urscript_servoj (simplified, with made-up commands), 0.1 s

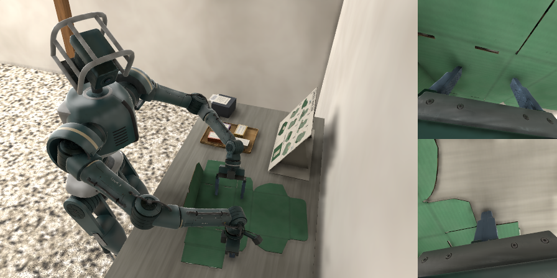R joints 73 21 -92 49 83 -73 25, 592 -194 15, 0 0 -100, 9 -100 0, 0. L joints 58 33 -77 77 89 -58 130, 517 91 18, 5 -50 -86, 100 9 0, 100. Torso joints 423. Base. Camera 678 -942 1136, -19 76 -62, 97 26 2
right: servoj([1.2726, 0.3638, -1.6083, 0.8625, 1.4515, -1.2776, 0.4341])
right: rq_move(255)
left: servoj([1.0187, 0.5824, -1.3437, 1.3495, 1.5476, -1.0122, 2.2666])
left: rq_move(23)
set_torso([0.423])
set_base([0.000, 0.000, 0.0000])

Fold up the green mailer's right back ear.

right: servoj([1.2689, 0.3609, -1.6085, 0.8559, 1.4484, -1.2731, 0.4279])
left: servoj([1.0077, 0.5753, -1.3528, 1.3401, 1.5349, -0.9991, 2.2645])
